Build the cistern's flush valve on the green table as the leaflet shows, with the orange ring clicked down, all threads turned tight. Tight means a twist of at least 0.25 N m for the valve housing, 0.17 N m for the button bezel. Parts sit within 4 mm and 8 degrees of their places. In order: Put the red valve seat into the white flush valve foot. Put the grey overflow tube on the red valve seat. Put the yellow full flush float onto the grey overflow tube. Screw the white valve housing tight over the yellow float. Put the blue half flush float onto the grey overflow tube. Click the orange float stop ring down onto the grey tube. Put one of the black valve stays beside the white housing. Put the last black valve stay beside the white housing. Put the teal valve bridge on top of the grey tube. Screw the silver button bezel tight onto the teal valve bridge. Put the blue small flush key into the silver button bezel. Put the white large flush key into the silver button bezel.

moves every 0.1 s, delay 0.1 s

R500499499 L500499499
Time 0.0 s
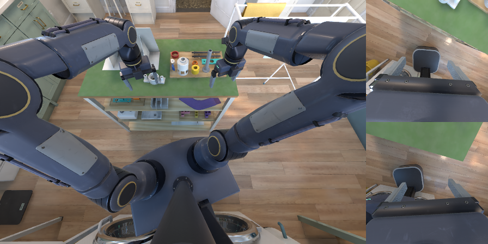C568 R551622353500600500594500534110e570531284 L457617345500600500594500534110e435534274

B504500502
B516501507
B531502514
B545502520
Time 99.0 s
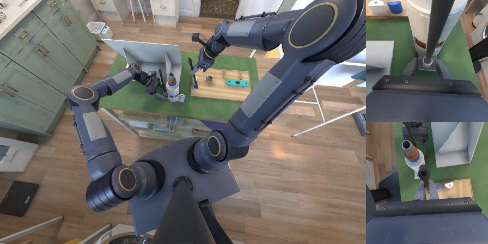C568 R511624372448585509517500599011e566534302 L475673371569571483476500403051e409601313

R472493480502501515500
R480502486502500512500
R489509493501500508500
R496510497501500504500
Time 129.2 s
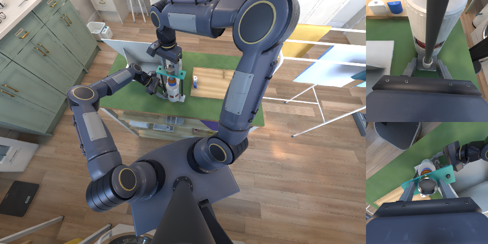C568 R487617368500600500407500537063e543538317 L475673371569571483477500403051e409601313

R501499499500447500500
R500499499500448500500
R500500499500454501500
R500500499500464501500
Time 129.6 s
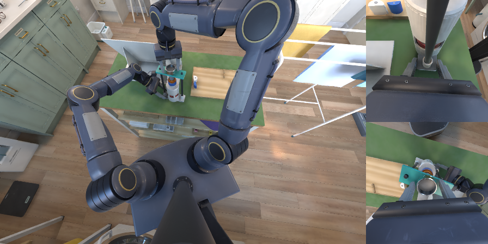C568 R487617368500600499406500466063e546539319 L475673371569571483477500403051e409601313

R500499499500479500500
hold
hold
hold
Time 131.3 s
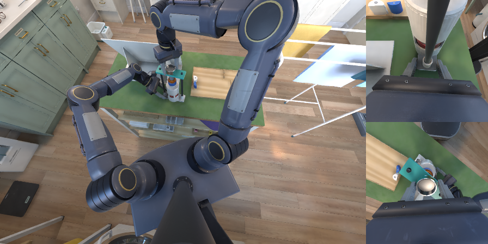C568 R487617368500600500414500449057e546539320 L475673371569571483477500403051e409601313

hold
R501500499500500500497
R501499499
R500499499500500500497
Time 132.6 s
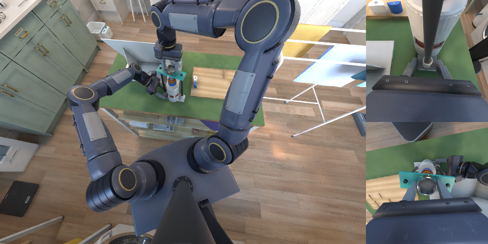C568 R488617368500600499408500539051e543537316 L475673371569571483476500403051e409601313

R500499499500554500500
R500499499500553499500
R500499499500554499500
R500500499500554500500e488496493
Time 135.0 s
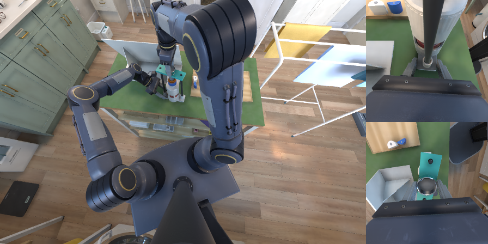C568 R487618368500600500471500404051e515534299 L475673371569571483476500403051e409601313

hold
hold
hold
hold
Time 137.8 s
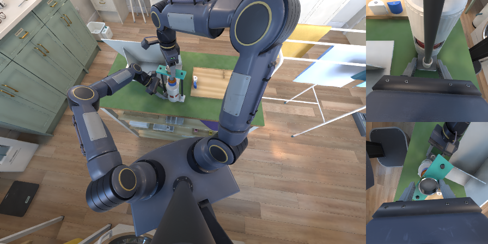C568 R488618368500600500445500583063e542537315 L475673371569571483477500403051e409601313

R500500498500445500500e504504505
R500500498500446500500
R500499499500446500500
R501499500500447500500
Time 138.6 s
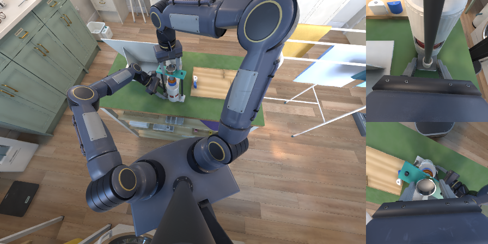C568 R487617368500600500411500455063e546539320 L475672371569571483477500403051e409601313

hold
hold
R500499499500500500497
hold
hold
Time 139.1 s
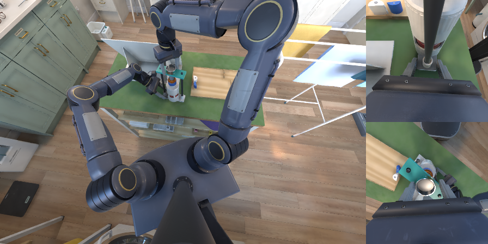C568 R487617368500600499414500449063e546539320 L475672371569571483477500403051e409601313

hold
R501500499500500500497
hold
R500499499500500500497
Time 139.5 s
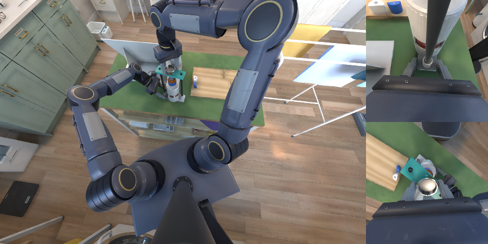C568 R488617368500600499414500449057e546539320 L475672371569571483477500403051e409601313

hold
R500499499501500500497
hold
R500500499500500500497
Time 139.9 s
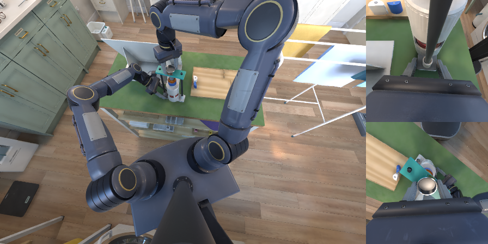C568 R487617368500600500414500449052e546539320 L475672371569571483477500403051e409601313

hold
R500500499500502500497
R501500499500514500500
R501500499500527500497
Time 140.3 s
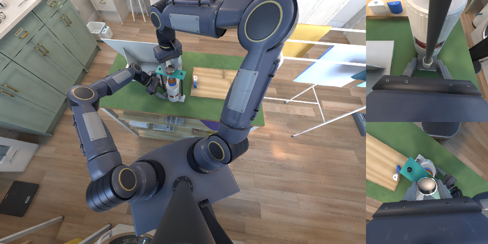C568 R487617368500600500410500456051e546539320 L475673371569571483477500403051e409601313

R500500499500541500500
R500500499500550500500
R500500499500554500500
R501500499501555500500
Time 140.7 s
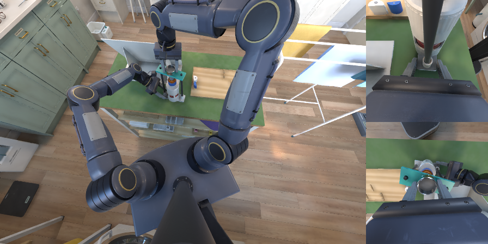C568 R487617368500600499402500521051e544538317 L475673371569571483477500403051e409601313

R500500499501555500500
R500500499500555500500
R500500499500554500500
R501499499500553500500
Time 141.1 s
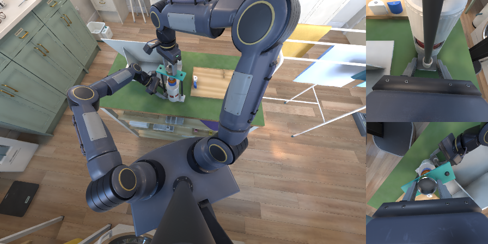C568 R487617368500600500447500585051e541536315 L475673371569571483476500403051e409601313

R501499499500546500500e490496494
R501499500500538500500
R500499499500529500500
R500500499500525500497
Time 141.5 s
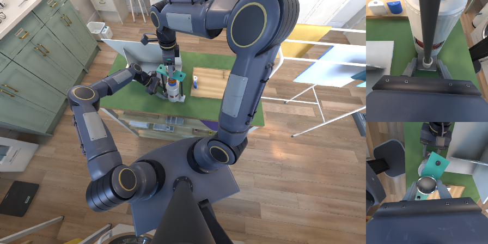C568 R488618368500600500500500600051e538535312 L475673371569571483476500403051e409601313

R500500499500527500500
R500499499500532500500
R500499499500534500500
R500499499501533500500
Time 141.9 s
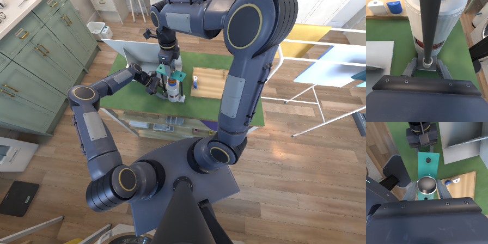C568 R487618368500600500541500591051e536535311 L475673371569571483476500403051e409601314

R501499499501529500500
R501499499500524500500
R500500499500514500500
R500500499500505500500
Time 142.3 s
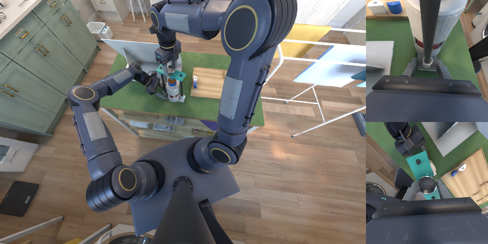C568 R487618368500600500568500573051e535534310 L475673371569571483476500403051e409601314

hold
hold
R501500499500497500490
R501500499500493500490
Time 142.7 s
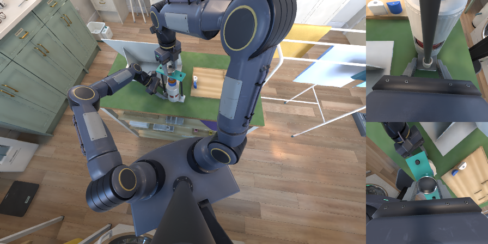C568 R487618368500600500567500574051e535534310 L475673371569571483476500403051e409601314

R500500499500490500490
R500500499500488500500
R500500499500488500500
R501499499500491500514
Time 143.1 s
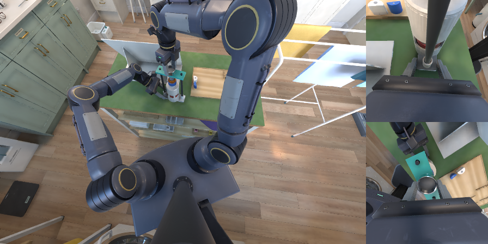C568 R487618368500600500554500584050e536534311 L475673371569571483476500403051e409601314

R500499499500495500500
hold
hold
hold
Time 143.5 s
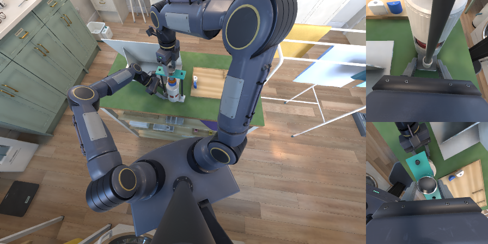C568 R487618368500600500551500586064e536534311 L475673371569571483476500403051e409601313

hold
R500498499
R501490499
R502480500500501500474
R505473502501506500500
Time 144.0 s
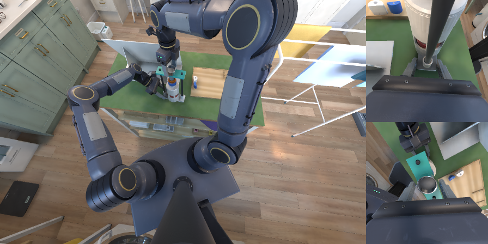C568 R488615368500600500551500586064e537534310 L475673371569571483476500403051e409601313

R511472505500511500500
R523481511500515500500
R533494518500518500500
R539505521500519500500
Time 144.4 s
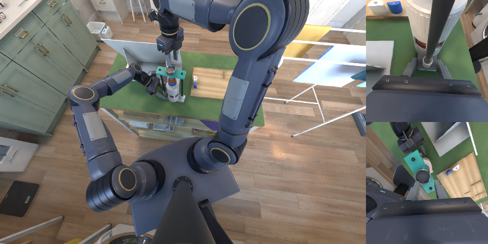C568 R494606372500600500565500576038e540533309 L475673371569571483476500403051e409601314

R540511522500519500500
R540517521500520500500
R538522520500520500500
R533528517500519500500
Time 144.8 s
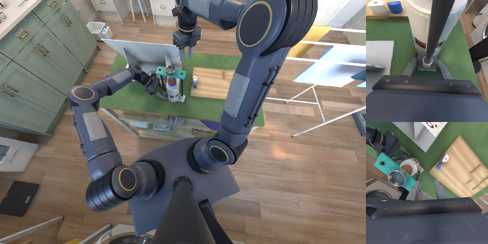C568 R511612381500600500584501555038e543535312 L475673371569571483476500403051e409601313

R529535515501519499500
R523544512501519499500
R516550509500517500500e489513519
R510555505500515500500
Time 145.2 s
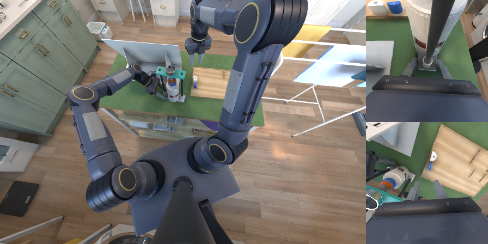C568 R522628387500600500596500529038e541539319 L475673371569571483476500403051e409601313

R505554501501513500500
R501547499501510500500
R501539499500508500500
R500527499500505500500
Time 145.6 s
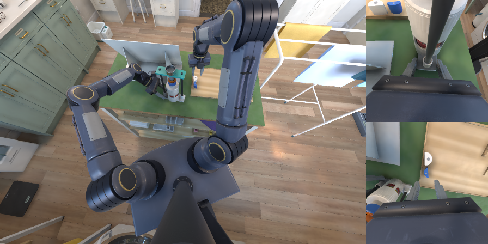C568 R524649388500600500599500513038e537545327 L475673371569571483476500403051e409601313

R500517499
R499507499501501500500
hold
hold
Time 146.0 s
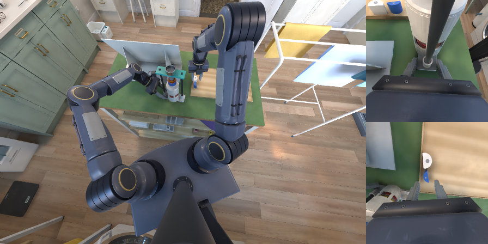C568 R524656388500600500600500508038e535547329 L475673371569571483476500403051e409601313

hold
hold
R499508499500497500500
R497518500500494500500
R498525500500495500500
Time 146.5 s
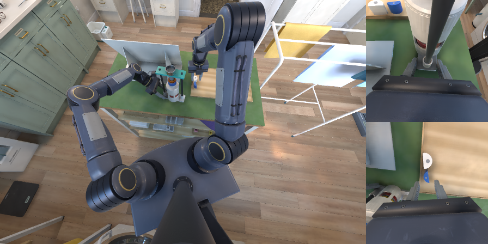C568 R524658389500600500599500511038e535549331 L475673371569571483476500403051e409601313

R499524500
R500518499
R500511499
hold
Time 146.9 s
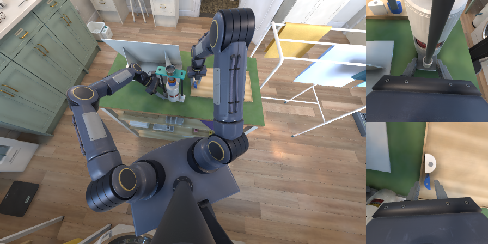C568 R523667389500600500599500514038e534553335 L475673371569571483476500403051e409601313

R500501499
hold
hold
R500499499500500500462
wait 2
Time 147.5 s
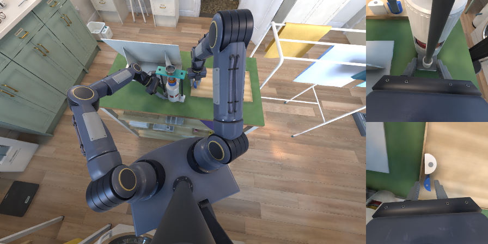C568 R523668389500600500599500514037e534553335 L475673371569571483476500403051e409601313

hold
hold
hold
R500492499
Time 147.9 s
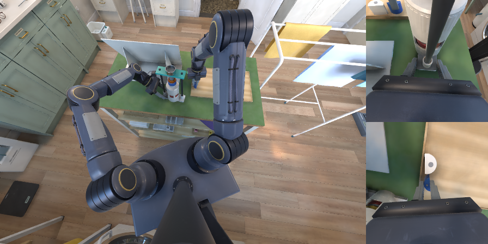C568 R523668389500600500599500514015e534553335 L475673371569571483476500403051e409601313

R500478499500501500500
R500463499500502500500
R500451499500503500500
R498446498500504500500
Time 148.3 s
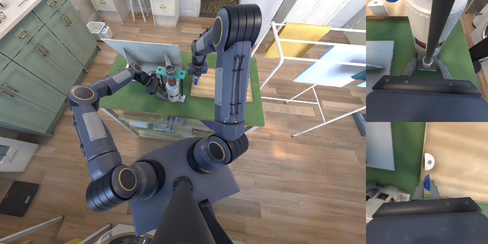C568 R523655389500600500599500512015e536546329 L475673371569571483476500403051e409601313

R496443497500505500500
R491445495500505500500
R486445492499506500500
R480448489499506500500
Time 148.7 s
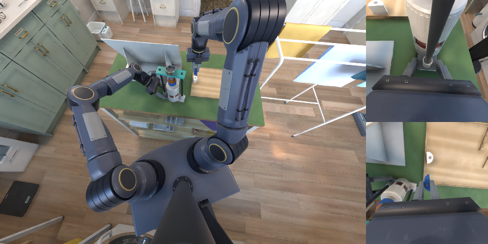C568 R520632387500600500600500504015e538538318 L475673371569571483476500403051e409601313

R475451487500507500500
R470455484500507500500
R466460482500507500500
R462463480500508500500
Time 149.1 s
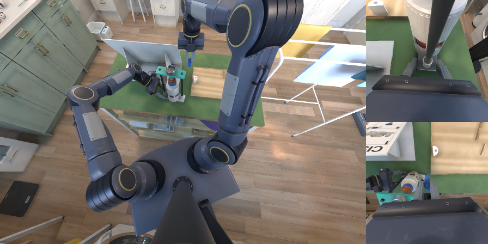C568 R507612381500600501600500494015e537534310 L475673371569571483476500403051e409601313

R461466479499508500500
R461467479499508500500
R462470480500507500500e482498491
R467477482500506500500
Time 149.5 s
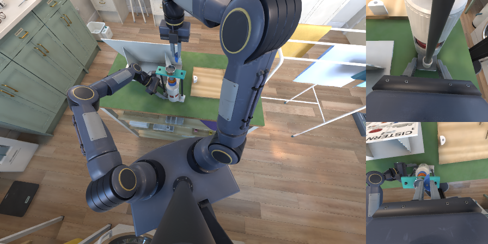C568 R491599373500600500598500482015e532532305 L475673371569571483476500403051e409601313

R476490486500505500500
R486502492500504500500
R494509496
R499509498
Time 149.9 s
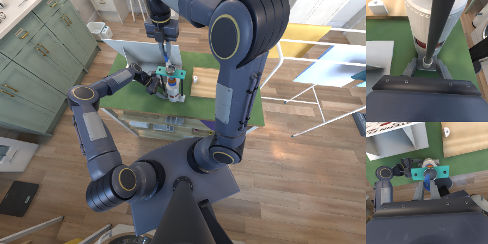C568 R484598369501600500597500477015e528533304 L475673371569571483476500403051e409601313

hold
hold
R500499499500501500500
hold
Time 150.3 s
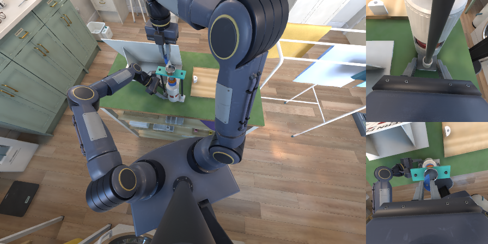C568 R484599369500600500597500476015e528533304 L475673371569571483476500403051e409601313

hold
hold
R502512498500499500500
R503523498
R503524498500499500500
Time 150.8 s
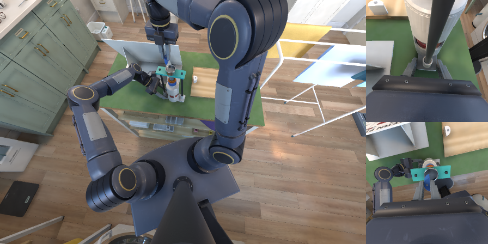C568 R484602369501600500597499477015e528533304 L475673371569571483476500403051e409601313

R501517499
R501512499
R500509499
R500505499
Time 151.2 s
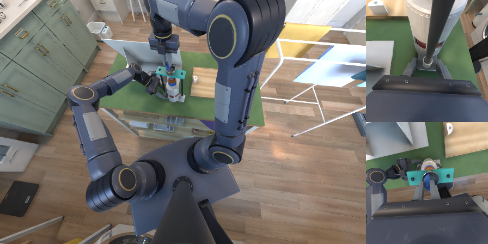C568 R485610369500600500597500477015e528533305 L475673371569571483476500403051e409601313

hold
hold
hold
R499502499
R498505499
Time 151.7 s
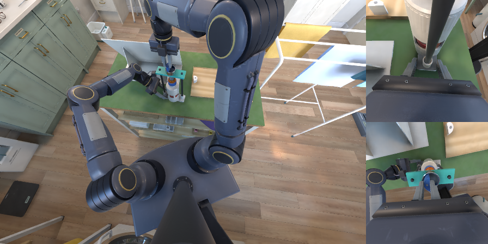C568 R485611369500600500597500477015e527533305 L475673371569571483476500403051e409601313

R498507500
R499506500
R500503499
hold
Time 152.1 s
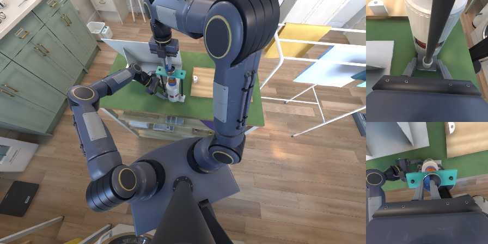C568 R484613369501600500597500477015e526534306 L475673371569571483476500403051e409601313

hold
hold
R501500499500500500512
hold
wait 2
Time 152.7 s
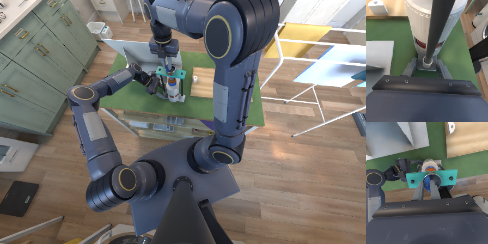C568 R484613369501600500597499477027e526534306 L475673371569571483476500403051e409601313

hold
hold
R500495499500499501500
R500487499
R502480500500495500535
